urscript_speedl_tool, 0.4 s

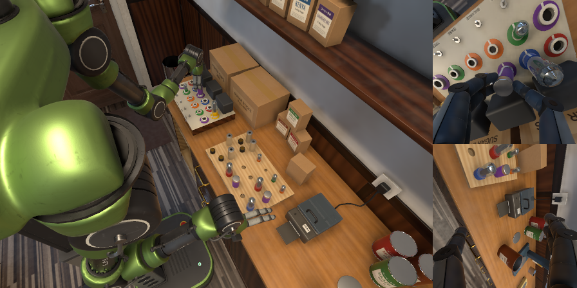R 106 789 241, 64 73 24, 69 -68 26, 126, tips 0 -75 146, 12 74 147, -12 74 147. L -113 861 1039, -1 100 -6, 15 6 99, 23, tips 0 20 144, 12 -19 146, -12 -20 146. Base. Camera 996, -2 81 59, 100 2 0

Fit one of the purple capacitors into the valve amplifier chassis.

speedl(in_tool([-0.001, 0.000, 0.000, 0.00, 0.00, 0.00]), a=5) # right
rq_move(0) # right
set_thumb([0.000, 0.000, 0.000]) # right
set_index([0.000, 0.000, 0.000]) # right
set_middle([0.000, 0.000, 0.000]) # right
speedl(in_tool([-0.002, 0.007, 0.031, 0.00, 0.00, 0.00]), a=5) # left
rq_move(239) # left
set_thumb([0.000, 0.000, 0.000]) # left
set_index([0.000, 0.000, 0.000]) # left
set_middle([0.000, 0.000, 0.000]) # left
set_base([0.000, 0.000, 0.000])
